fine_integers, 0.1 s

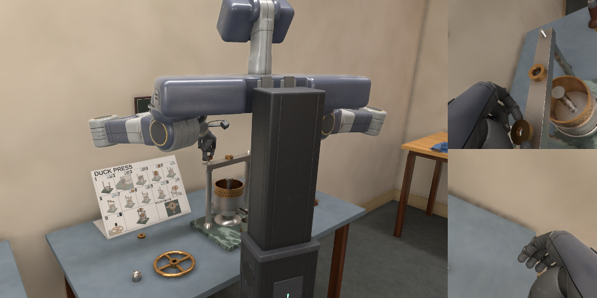R 560 -422 354, 0 1 -100, 100 0 0, 54, tips 15 12 124, 21 81 125, 4 81 125, -13 82 122, -27 84 110. L 453 -7 324, 3 0 -100, -80 60 -2, 18, tips 17 -22 107, 18 -64 108, 6 -45 65, -10 -43 58, -22 -41 52. Base. Camera -752 391 740, 90 -34 -28, -35 -94 2
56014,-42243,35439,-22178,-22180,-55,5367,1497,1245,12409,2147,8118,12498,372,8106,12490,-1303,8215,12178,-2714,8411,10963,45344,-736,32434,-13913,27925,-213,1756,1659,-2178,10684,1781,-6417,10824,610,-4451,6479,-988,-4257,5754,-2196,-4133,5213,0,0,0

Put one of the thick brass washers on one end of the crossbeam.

56007,-42262,35436,-22183,-22185,-46,5390,1507,1251,12406,2143,8124,12495,375,8112,12486,-1301,8285,12174,-2703,8409,10964,45382,-789,31879,-13901,27901,-222,245,1623,-2388,10544,1895,-5867,10552,609,-4453,6470,-995,-4267,5747,-2166,-4137,5199,0,-2,1
